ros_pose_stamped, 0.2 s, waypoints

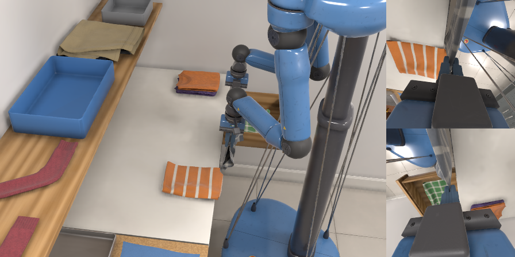R 308 -180 921, 6 1 -100, 98 20 6, 2. L 252 93 891, 5 1 -100, -98 -20 -5, 10. Base. Camera -54 1507 2083, 24 -75 -62, -95 -32 2
right_pose: {position: {x: 0.3079, y: -0.1804, z: 0.9207}, orientation: {x: 0.633, y: 0.774, z: 0.024, w: 0.019}}
right_gripper: {position: 0.0025}
left_pose: {position: {x: 0.2517, y: 0.0928, z: 0.8911}, orientation: {x: -0.774, y: 0.632, z: -0.019, w: 0.020}}
left_gripper: {position: 0.0105}
base: {forward: 0.0000, left: 0.0000, turn_left: 0.000}

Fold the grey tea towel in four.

right_pose: {position: {x: 0.3078, y: -0.1812, z: 0.9215}, orientation: {x: 0.633, y: 0.774, z: 0.024, w: 0.019}}
right_gripper: {position: 0.0000}
left_pose: {position: {x: 0.2513, y: 0.0925, z: 0.8901}, orientation: {x: -0.774, y: 0.632, z: -0.018, w: 0.021}}
left_gripper: {position: 0.0052}
base: {forward: 0.0002, left: -0.0001, turn_left: 0.000}
